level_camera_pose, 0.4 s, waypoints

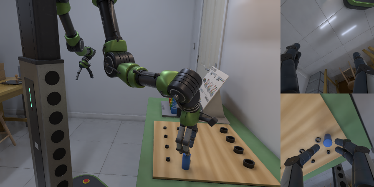R 168 344 596, 0 100 0, -57 0 -82, 37, tips 0 -28 145, 12 27 146, -12 27 147. L -490 334 1743, 0 100 0, -70 0 -71, 126, tips 0 75 145, 12 -74 147, -12 -74 147. Base. Camera 433, 1 26 97, 100 -2 0
R542586399500600500443500418037t500500500i500500500m500500500 L377584686500600500430500429126t500500500i500500500m500500500 B500500500

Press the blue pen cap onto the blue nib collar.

R542589399500600500443500418032t500504500i500496500m500495500
